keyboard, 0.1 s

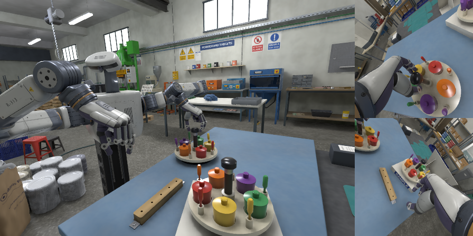R -164 179 421, 0 100 0, 100 0 5, 21, tips 15 21 124, 15 73 126, 7 43 74, -10 40 66, -21 39 60. L 77 261 838, 1 100 1, -97 1 25, 46, tips 15 -16 125, 23 -77 126, 6 -77 125, -10 -40 66, -21 -39 60. Base. Camera 416, -1 23 97, 100 5 0

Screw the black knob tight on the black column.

L> f1 x10 thumb 0 -1 0 index 0 1 0 middle 0 2 0
